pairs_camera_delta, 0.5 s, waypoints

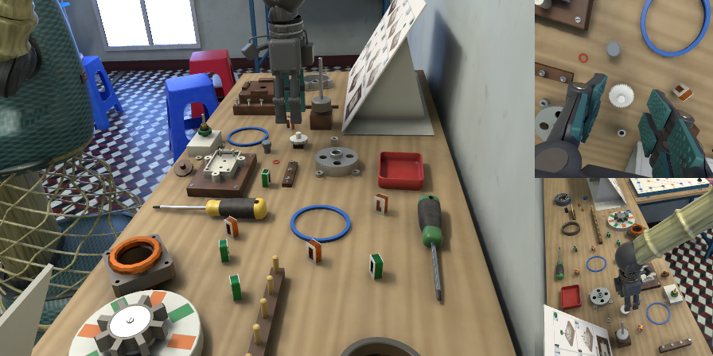R 47 -140 894, 8 86 51, 19 -52 83, 50. Camera 423, -8 -86 -51

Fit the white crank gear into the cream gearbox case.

position x=+4 y=+39 z=+23 grip=-27
